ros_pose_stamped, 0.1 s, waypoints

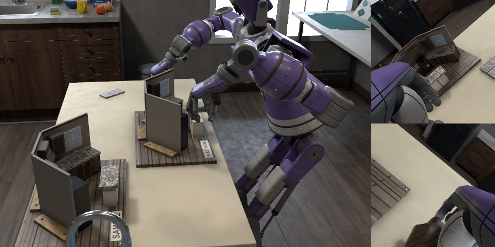R 425 -317 83, 0 0 -100, 99 11 1, 34, tips 15 13 124, 15 80 125, 6 45 63, -10 43 56. L 345 430 287, 0 0 -100, -98 17 0, 21, tips 14 -29 124, 24 -65 125, 7 -65 126, -10 -40 66. Base. Camera 540 1555 831, -11 -89 -44, -99 12 1
right_pose: {position: {x: 0.4247, y: -0.3173, z: 0.0829}, orientation: {x: 0.667, y: 0.745, z: 0.002, w: 0.001}}
right_gripper: {position: 0.0344}
right_thumb: {thumb_x: 0.0149, thumb_y: 0.0128, thumb_z: 0.1243}
right_index: {index_x: 0.0150, index_y: 0.0798, index_z: 0.1254}
right_middle: {middle_x: 0.0063, middle_y: 0.0446, middle_z: 0.0631}
right_ring: {ring_x: -0.0099, ring_y: 0.0425, ring_z: 0.0560}
left_pose: {position: {x: 0.3446, y: 0.4299, z: 0.2874}, orientation: {x: -0.643, y: 0.766, z: 0.001, w: 0.000}}
left_gripper: {position: 0.0209}
left_thumb: {thumb_x: 0.0145, thumb_y: -0.0287, thumb_z: 0.1244}
left_index: {index_x: 0.0240, index_y: -0.0646, index_z: 0.1250}
left_middle: {middle_x: 0.0067, middle_y: -0.0646, middle_z: 0.1256}
left_ring: {ring_x: -0.0099, ring_y: -0.0402, ring_z: 0.0658}
base: {forward: 0.0000, left: 0.0000, turn_left: 0.000}

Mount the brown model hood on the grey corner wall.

right_pose: {position: {x: 0.4247, y: -0.3172, z: 0.1177}, orientation: {x: 0.667, y: 0.745, z: 0.002, w: 0.001}}
right_gripper: {position: 0.0192}
right_thumb: {thumb_x: 0.0160, thumb_y: 0.0356, thumb_z: 0.1203}
right_index: {index_x: 0.0168, index_y: 0.0571, index_z: 0.1213}
right_middle: {middle_x: 0.0063, middle_y: 0.0447, middle_z: 0.0630}
right_ring: {ring_x: -0.0099, ring_y: 0.0416, ring_z: 0.0564}
left_pose: {position: {x: 0.3446, y: 0.4303, z: 0.2873}, orientation: {x: -0.643, y: 0.766, z: 0.000, w: 0.001}}
left_gripper: {position: 0.0211}
left_thumb: {thumb_x: 0.0146, thumb_y: -0.0283, thumb_z: 0.1243}
left_index: {index_x: 0.0240, index_y: -0.0649, index_z: 0.1259}
left_middle: {middle_x: 0.0066, middle_y: -0.0646, middle_z: 0.1255}
left_ring: {ring_x: -0.0099, ring_y: -0.0398, ring_z: 0.0653}
base: {forward: 0.0005, left: 0.0000, turn_left: 0.000}
